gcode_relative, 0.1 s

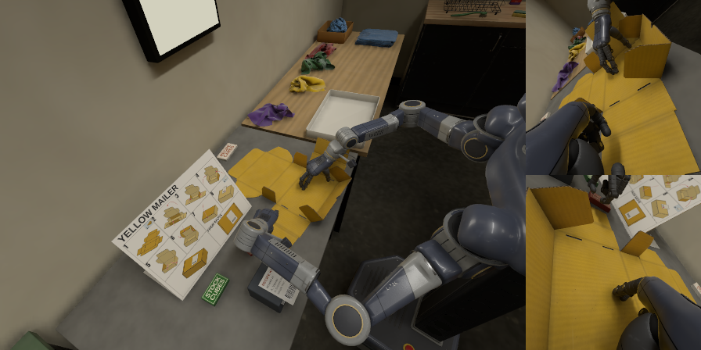R 542 -14 14, 3 3 -100, 59 81 5, 96, tips 15 -15 122, 24 106 124, 6 107 125, -10 40 66, -21 39 60. L 559 292 43, 10 -12 -99, -24 96 -14, 23, tips 17 -20 107, 16 -74 108, 6 -44 74, -10 -40 66, -22 -39 60. Base. Camera 250 651 834, 46 -52 -72, -80 -59 -8

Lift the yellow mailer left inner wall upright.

T1 G91 G1 X0.0 Y0.0 Z0.0 A0.0 B0.0 C0.0 S92.1
T2 G91 G1 X-1.7 Y3.9 Z-11.3 A0.0 B0.0 C0.0 S23.5
